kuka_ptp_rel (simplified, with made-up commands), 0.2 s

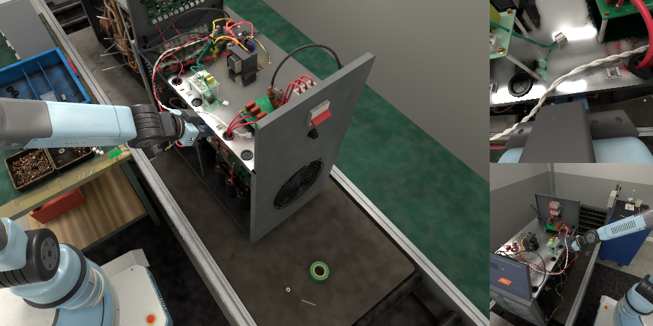R joints -69 -3 -64 131 26 1 -32, 728 41 434, 76 10 -64, 15 -99 1, 12. Camera 514 -516 1184, 27 46 -84, 86 -51 -1

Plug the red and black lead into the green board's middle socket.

PTP_REL {A1 2.83, A2 -0.05, A3 2.83, A4 0.15, A5 -0.28, A6 0.00, A7 0.28}
GRIP(0.0)
